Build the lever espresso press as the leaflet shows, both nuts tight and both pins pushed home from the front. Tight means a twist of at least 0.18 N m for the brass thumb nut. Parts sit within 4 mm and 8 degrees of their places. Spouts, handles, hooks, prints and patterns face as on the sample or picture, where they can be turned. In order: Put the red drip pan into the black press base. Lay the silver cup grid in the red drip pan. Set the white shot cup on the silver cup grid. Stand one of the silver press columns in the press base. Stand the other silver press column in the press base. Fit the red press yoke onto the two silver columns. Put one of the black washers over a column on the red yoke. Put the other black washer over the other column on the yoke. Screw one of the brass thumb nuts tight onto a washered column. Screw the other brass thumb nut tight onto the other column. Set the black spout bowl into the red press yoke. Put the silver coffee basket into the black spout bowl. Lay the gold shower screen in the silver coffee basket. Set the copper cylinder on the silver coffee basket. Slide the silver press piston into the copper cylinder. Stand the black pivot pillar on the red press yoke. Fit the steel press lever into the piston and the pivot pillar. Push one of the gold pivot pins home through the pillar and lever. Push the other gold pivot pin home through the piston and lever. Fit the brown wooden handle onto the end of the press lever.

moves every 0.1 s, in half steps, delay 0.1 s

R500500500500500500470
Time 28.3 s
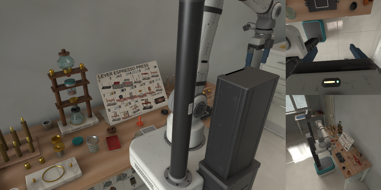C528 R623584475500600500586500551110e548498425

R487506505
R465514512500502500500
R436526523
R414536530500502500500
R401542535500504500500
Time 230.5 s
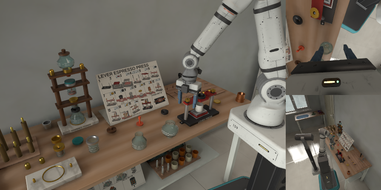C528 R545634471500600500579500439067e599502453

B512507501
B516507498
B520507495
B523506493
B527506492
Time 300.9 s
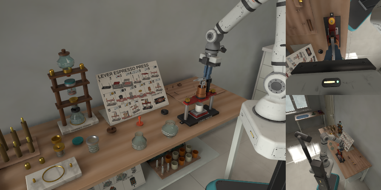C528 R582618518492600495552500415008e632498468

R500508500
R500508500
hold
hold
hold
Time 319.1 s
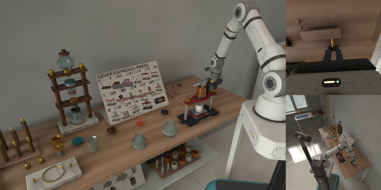C528 R616674575500600500586500552013e626534530

R499450453
R488432435
R481420423499500499500
R481418420
R481418420
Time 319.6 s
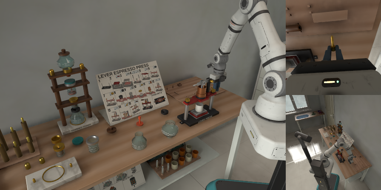C528 R615659559500600501586500552013e626517513

R481416420
R478416420
R478418420
R478418420
R479418419
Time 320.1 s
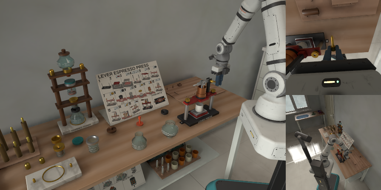C528 R609639541500600500586500552013e629505491

R479420416
R477426415
R477436415
R478446418
R480462433
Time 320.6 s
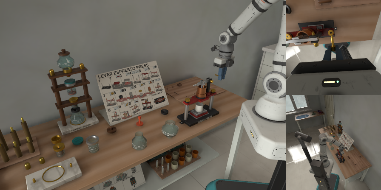C528 R603620519500600500586500552013e639497462

R485478454
R492490476
hold
R500500500500502500500
hold
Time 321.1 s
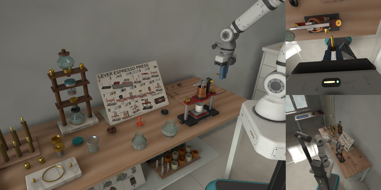C528 R600614509500600500586500552013e645497452

R500500500
R497500497
R484510491
R468522482
R455532475
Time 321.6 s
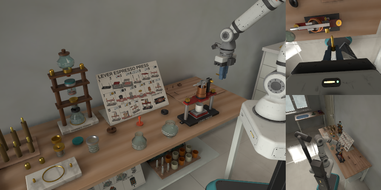C528 R599615508500600500586500551013e644497453

R452536473
R450536471
R452532475
R463522490
R476512505
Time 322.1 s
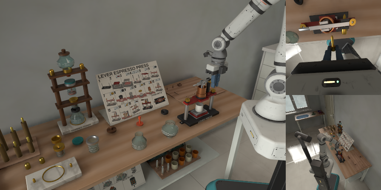C528 R587624502501600500586499551013e636497461

R485504513
R488500516
R490498518499500499500
R488498519496502499500
R487498518
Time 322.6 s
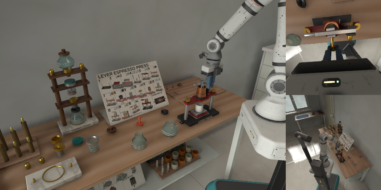C528 R582625505501600499586500551013e630498466

R488500516497504497500
R491500513
hold
hold
R499502504
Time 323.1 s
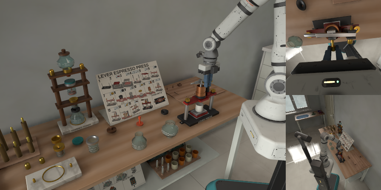C528 R580625507502600497587500549013e628499468

hold
R496500507499502499500
R495500509
R492500512496504499500
R491500513496504499500
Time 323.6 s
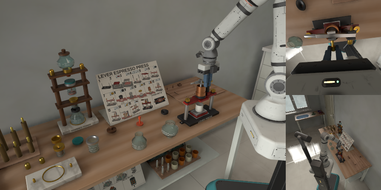C528 R580625508503600495588500548013e627499468

R492500515497504497500
R491500516499504499500
R491500516
R490500518500502500500
R490500518499502499500
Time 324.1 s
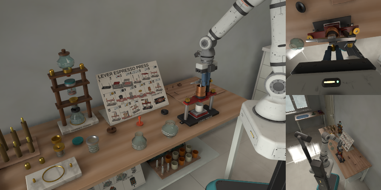C528 R578625510504600492589500545013e625500471

R490500518
R488500516
R489500515500500500500
hold
hold
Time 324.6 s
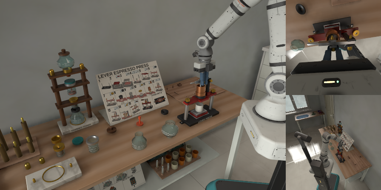C528 R577625512505599490590500544013e622501474

hold
R495500506504498504500
R497502503506496505500
R500502500507496504500
R501502499506496503500
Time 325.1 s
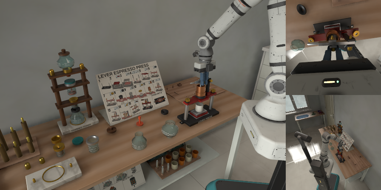C528 R577625512503600493589500546013e623500472

R504502496506496503500
R505502494506494505500
R505502494506494505500
R505502494506496503500
R505502494504496501500
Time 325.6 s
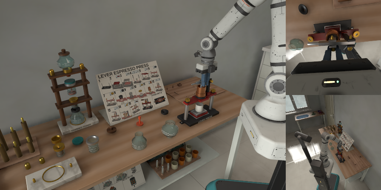C528 R578626511501600498587500550013e626499470

R507502493504496501500
hold
hold
hold
R500500500500500500514
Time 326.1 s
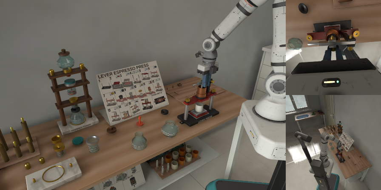C528 R579626510500600500586500551013e627499468

hold
hold
hold
hold
hold
R500476500500500500515
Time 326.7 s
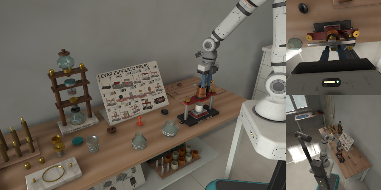C528 R579626510500600500586500551027e627499468

R499452501500498500500
R499446513500488500500
R497456527500476500500
R493474540500466500500
R494484543500462500500
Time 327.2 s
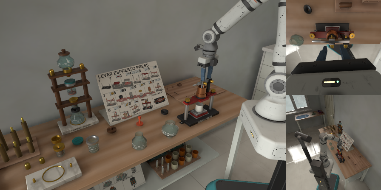C528 R578615515500600500577500563042e632498465

R495492541500460500500
R494494543500460500500
R495496544500460500500
R495496544500460500500
R495502544500460500500
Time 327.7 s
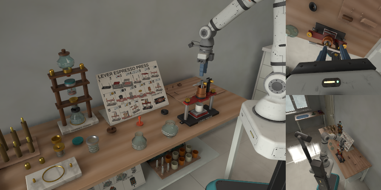C528 R577614526500600500550500586042e628499471

R494508543500460500500
R494518543500460500500
R494528543501462501500
R496550543501462501500
R496568543500460500500
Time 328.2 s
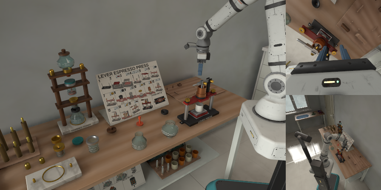C528 R576618536500600500521500598042e623502478

R494582543500460500500
R494586543500460500500
R495590541501460501500
R496590543501460501500
R495590544500462500500
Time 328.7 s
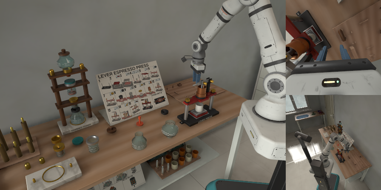C528 R575640547500600499485501599042e613511495

R494588543500462500500
R495586541501462501500
R496578537501464501500
R496560529503474500500
R497540519501482499500
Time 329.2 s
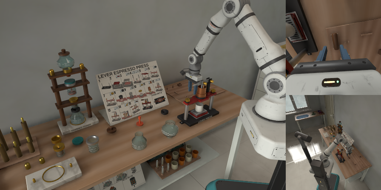C528 R574662557500600499454500589042e604525512

R500520508
hold
R500500500501500501500
hold
hold
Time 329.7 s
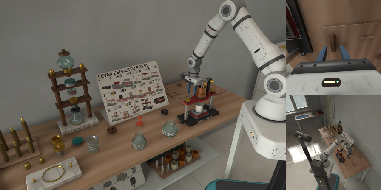C528 R574666559500600500449500586042e602529516

R500514500
R499530499
R499542499
R500542500
R501534499
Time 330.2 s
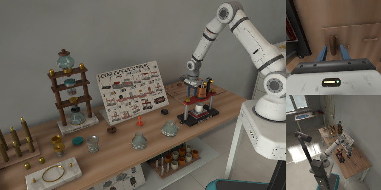C528 R573673559500600500449500586042e600534519

R501522499
R500510500
hold
R500500500
hold
R500500500500500500460
R500500500500500500460
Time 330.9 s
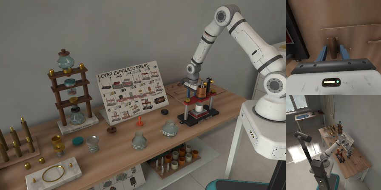C528 R574676559500600500449500586042e599536521

R500500500500500500460
R500500500500500500463
hold
hold
hold
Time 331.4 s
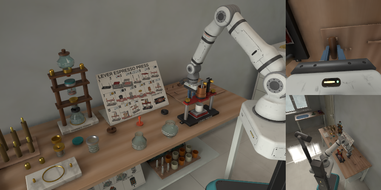C528 R573676559500600500449500586023e599536521

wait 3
R500478500
R498456496
R482436478
R464430456
R448426442
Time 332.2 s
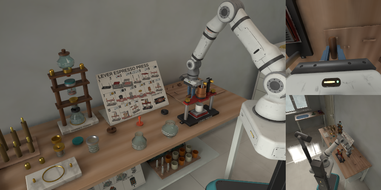C528 R570665555500600501449499586023e600528513

R443426435497500500500
R443428432
R444428431
R445428426
R448428426
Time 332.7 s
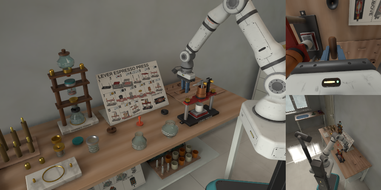C528 R555646537500600500449500586023e599517496

R451430423
R455434419
R464444408
R478452402
R501460404
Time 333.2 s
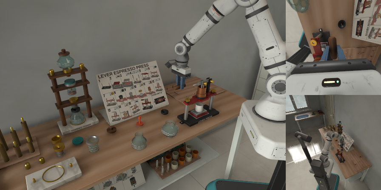C528 R545631515500600500449500586023e603509479

R523466413
R531474433
R526482456
R515492481
R505498494
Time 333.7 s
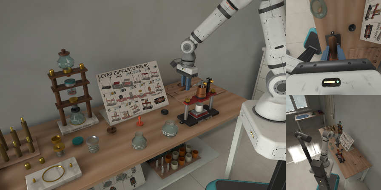C528 R550625500499600499449500586023e612503470

hold
hold
R506500503
R512500505
R513500506501502501500
R513500506
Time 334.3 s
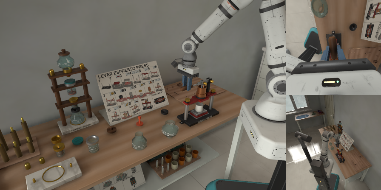C528 R551625500500600499449501586023e612503470

R512498505
R509498505
R504500504
R504504504
R509504505
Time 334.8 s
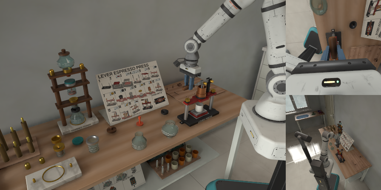C528 R553625501499600500450500586023e614502470

R513500506
R515498508
R513498506
hold
hold
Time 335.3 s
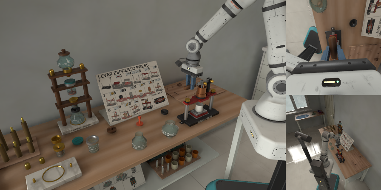C528 R556625503499600500450500586023e615502470

hold
R509500505
R516500509
R520498513
R520498513
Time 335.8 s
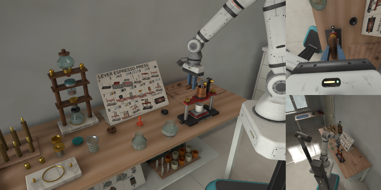C528 R558625504499600500450500586023e616502470

R518500510
R515500508
R513500506
R515502508
R513502506
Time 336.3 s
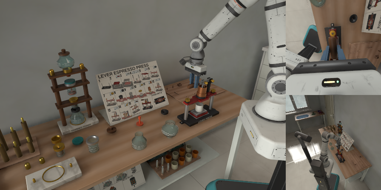C528 R561625506498600500449499586023e619501470

hold
hold
hold
R504502501
R499502499
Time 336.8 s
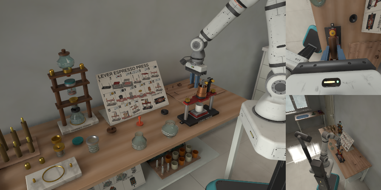C528 R562624506498600500449499586023e619501470

R494502495
R490502493
R488500492
R488500492
hold
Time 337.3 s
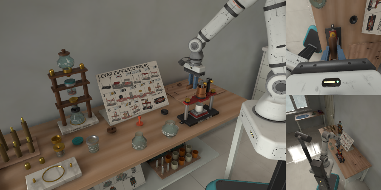C528 R559625505499600500450500586023e617501470

hold
hold
R499498499500500500513
hold
hold
R500500500
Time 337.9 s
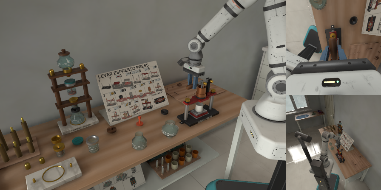C528 R559625504499600500449500586032e617502470

hold
hold
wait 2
R500480500500500500540
R501458501500500500540
R512434508500500500540
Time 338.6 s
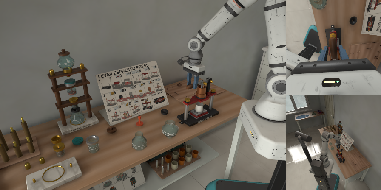C528 R558622505499600500449500586036e617501470

R523422516500500500540
R531418520500500500532
R529424518
R522444515
R513464509
